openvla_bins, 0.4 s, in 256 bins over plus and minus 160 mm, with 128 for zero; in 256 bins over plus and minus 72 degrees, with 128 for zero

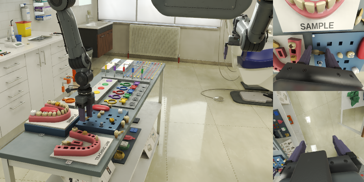R 566 -193 1583, -3 93 37, 97 11 -22, 94. L -252 128 1365, -3 93 37, 46 -32 83, 46. Base. Camera 690, 3 -93 -37

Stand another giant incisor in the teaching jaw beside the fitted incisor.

128 128 128 128 128 128 255 129 125 131 129 110 121 114 128 128 128
